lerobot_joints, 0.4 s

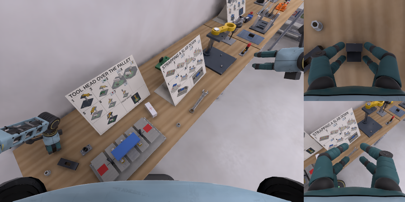R joints -28 71 41 127 66 -62 112, 498 -389 1269, 76 7 -64, 9 -100 0, 24, tips 19 -20 131, 19 20 131, -19 20 131, -19 -20 131. L joints 32 60 -77 65 58 -65 -123, 309 542 836, -28 36 -89, 79 62 0, 41, tips 19 29 131, 19 -29 131, -19 -29 131, -19 29 131. Torso joints 900. Base. Head 0 57. Camera 122 0 1587, 54 0 -84, 0 -100 0
{"right_j1.pos": -28.1, "right_j2.pos": 70.8, "right_j3.pos": 41.1, "right_j4.pos": 127.3, "right_j5.pos": 65.8, "right_j6.pos": -62.0, "right_j7.pos": 111.5, "right_grip.pos": 21, "right_thumb_x.pos": 18.6, "right_thumb_y.pos": -20.0, "right_thumb_z.pos": 131.3, "right_index_x.pos": 18.6, "right_index_y.pos": 20.2, "right_index_z.pos": 131.0, "right_middle_x.pos": -18.6, "right_middle_y.pos": 20.2, "right_middle_z.pos": 131.1, "right_ring_x.pos": -18.6, "right_ring_y.pos": -20.2, "right_ring_z.pos": 131.3, "left_j1.pos": 32.1, "left_j2.pos": 60.1, "left_j3.pos": -77.3, "left_j4.pos": 65.4, "left_j5.pos": 57.9, "left_j6.pos": -65.1, "left_j7.pos": -122.7, "left_grip.pos": 37, "left_thumb_x.pos": 18.6, "left_thumb_y.pos": 28.7, "left_thumb_z.pos": 130.9, "left_index_x.pos": 18.6, "left_index_y.pos": -28.7, "left_index_z.pos": 131.0, "left_middle_x.pos": -18.6, "left_middle_y.pos": -29.2, "left_middle_z.pos": 131.3, "left_ring_x.pos": -18.6, "left_ring_y.pos": 28.7, "left_ring_z.pos": 131.0, "t1.pos": 900.5, "forward.pos": 0.0, "left.pos": 0.0, "turn_left.pos": 0.0, "pan.pos": 0.0, "tilt.pos": 57.2}

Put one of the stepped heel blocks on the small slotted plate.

{"right_j1.pos": -28.1, "right_j2.pos": 70.8, "right_j3.pos": 41.1, "right_j4.pos": 127.3, "right_j5.pos": 65.8, "right_j6.pos": -62.0, "right_j7.pos": 111.5, "right_grip.pos": 21, "right_thumb_x.pos": 18.6, "right_thumb_y.pos": -20.0, "right_thumb_z.pos": 131.2, "right_index_x.pos": 18.6, "right_index_y.pos": 20.4, "right_index_z.pos": 131.0, "right_middle_x.pos": -18.6, "right_middle_y.pos": 20.3, "right_middle_z.pos": 131.0, "right_ring_x.pos": -18.6, "right_ring_y.pos": -20.7, "right_ring_z.pos": 131.2, "left_j1.pos": 32.1, "left_j2.pos": 60.1, "left_j3.pos": -77.3, "left_j4.pos": 65.5, "left_j5.pos": 57.9, "left_j6.pos": -65.0, "left_j7.pos": -122.7, "left_grip.pos": 24, "left_thumb_x.pos": 18.6, "left_thumb_y.pos": 21.1, "left_thumb_z.pos": 130.9, "left_index_x.pos": 18.6, "left_index_y.pos": -21.3, "left_index_z.pos": 131.0, "left_middle_x.pos": -18.6, "left_middle_y.pos": -20.7, "left_middle_z.pos": 131.3, "left_ring_x.pos": -18.6, "left_ring_y.pos": 21.3, "left_ring_z.pos": 131.0, "t1.pos": 900.5, "forward.pos": -0.2, "left.pos": -0.1, "turn_left.pos": 0.0, "pan.pos": -0.1, "tilt.pos": 57.2}
